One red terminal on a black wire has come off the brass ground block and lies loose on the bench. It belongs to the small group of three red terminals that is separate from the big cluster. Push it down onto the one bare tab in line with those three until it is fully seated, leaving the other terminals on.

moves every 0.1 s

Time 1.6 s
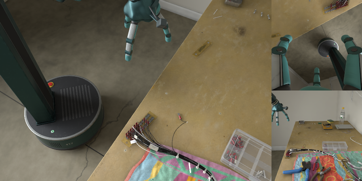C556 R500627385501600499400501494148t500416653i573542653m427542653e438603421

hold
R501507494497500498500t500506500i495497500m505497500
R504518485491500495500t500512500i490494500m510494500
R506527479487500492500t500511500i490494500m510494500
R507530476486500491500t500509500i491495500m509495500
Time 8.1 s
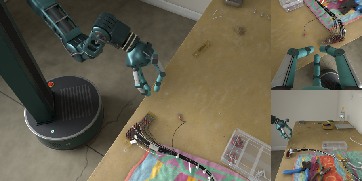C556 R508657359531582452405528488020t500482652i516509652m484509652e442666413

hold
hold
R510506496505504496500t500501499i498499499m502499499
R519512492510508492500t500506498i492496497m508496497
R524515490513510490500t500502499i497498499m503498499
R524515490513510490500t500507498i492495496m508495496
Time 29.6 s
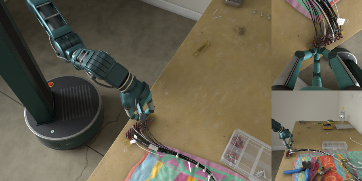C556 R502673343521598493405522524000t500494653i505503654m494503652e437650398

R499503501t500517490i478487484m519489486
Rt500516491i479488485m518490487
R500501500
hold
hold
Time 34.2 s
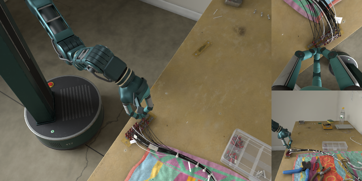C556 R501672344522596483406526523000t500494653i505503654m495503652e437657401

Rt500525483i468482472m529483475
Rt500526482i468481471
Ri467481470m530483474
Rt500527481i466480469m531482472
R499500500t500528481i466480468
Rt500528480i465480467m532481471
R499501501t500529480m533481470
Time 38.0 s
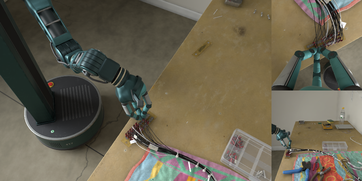C556 R501674344531592474405532501000t500493654i506503654m495503652e433664403

R501509500497488504500
R501510500499493503500
R501513499
R501514499
R500515500
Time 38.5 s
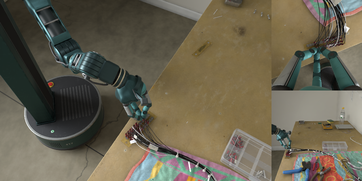C556 R501675344531591474405529490000t500493654i506503654m495503653e433663402

R501516500
R501517499
hold
hold
hold
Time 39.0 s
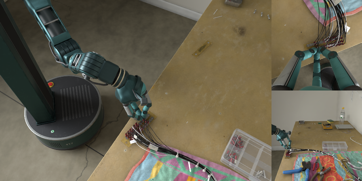C556 R501675345532591474405530489000t500493654i506503654m495503653e433663402

R500516498
hold
hold
R499514498
hold
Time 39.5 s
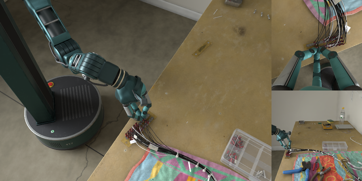C556 R501675344532591474405530489000t500493654i506503654m495503653e433663402

hold
R500515498
R499516498
hold
hold
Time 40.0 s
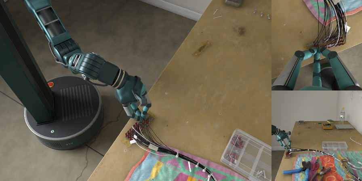C556 R501676344532591474405530489000t500493654i506503654m495503653e432664402

R500511499
R501506499
R501503500
R501500500
R501500500
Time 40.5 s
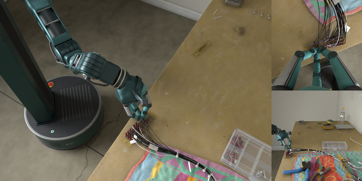C556 R501675344530592475405528490000t500493654i505503654m494503653e433663402

hold
R500500500
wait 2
Rt500505497i493496495m505497497
Rt500498498i501500497m498501498
Rt500493499i506503498m494503499
Rt500493499i507504499m493504500
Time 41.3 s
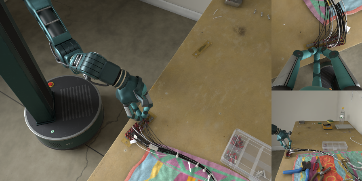C556 R501675344530592475405528490002t500490653i507504652m492504652e433662402

R500500501t500495500
Rt500498500m498501501
hold
hold
hold
R496493503t500495500i505503500m495503500
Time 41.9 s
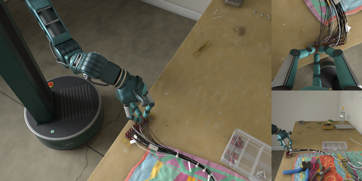C556 R501675345530592475405528490012t500485653i513507652m488507653e433662402

R493486508t500489500i509505500m490506500
R489475513t500488500i511506500m489507500
R487468516
R486465516t500496500
R488470514
